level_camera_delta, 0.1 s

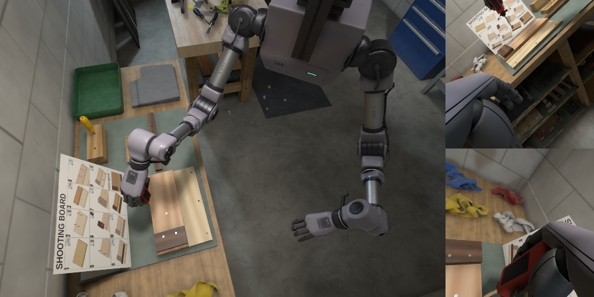R -260 855 290, -2 100 -1, -36 -2 -93, 36, tips 8 23 123, 23 72 125, 5 75 126, -13 75 122, -32 68 110. L 345 947 209, 0 100 0, 100 0 8, 88, tips 15 5 124, 25 -98 126, 5 -98 125, -15 -99 122, -38 -94 107. Base. Camera 1109, 2 87 49, 100 -2 0

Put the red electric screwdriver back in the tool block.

R460499534501515500485t506533488i498480494m500486496r500494499l500501500 L500500500500500500501t501499500i500501500m500500500r500500500l499497499 B500500500
